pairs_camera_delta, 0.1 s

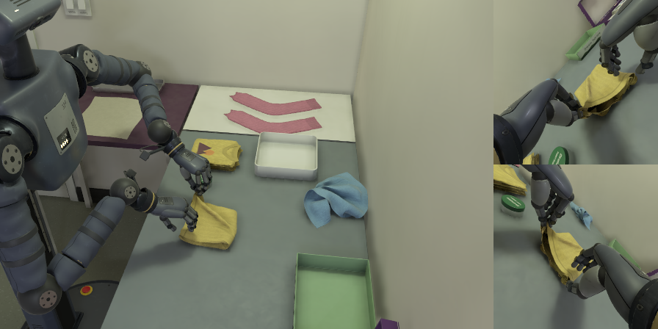R -191 175 1395, 17 75 64, 94 -31 12, 30, tips 15 25 124, 21 69 125, 4 70 125, -13 70 122, -28 72 109. L -147 83 1494, 21 85 48, -83 -10 55, 0, tips 15 -38 125, 20 -50 125, 5 -48 126, -13 -47 122, -28 -48 110. Base. Camera 1042, 1 -80 -60

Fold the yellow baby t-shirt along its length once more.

R: position x=+3 y=+2 z=+2 rotation rx=-1.8 ry=-3.5 rz=+3.9 grip=-1 thumb thumb_x=+0 thumb_y=+0 thumb_z=+0 index index_x=+0 index_y=-1 index_z=+0 middle middle_x=+0 middle_y=+0 middle_z=+0 ring ring_x=+0 ring_y=+0 ring_z=+0 little little_x=+0 little_y=+0 little_z=+0 | L: position x=+0 y=+0 z=+0 grip=+1 thumb thumb_x=+2 thumb_y=-23 thumb_z=-10 index index_x=+0 index_y=+14 index_z=-6 middle middle_x=+0 middle_y=+7 middle_z=-4 ring ring_x=+0 ring_y=+0 ring_z=+0 little little_x=+0 little_y=+0 little_z=+0 | base forward=+0 left=+0 turn_left=+0.0
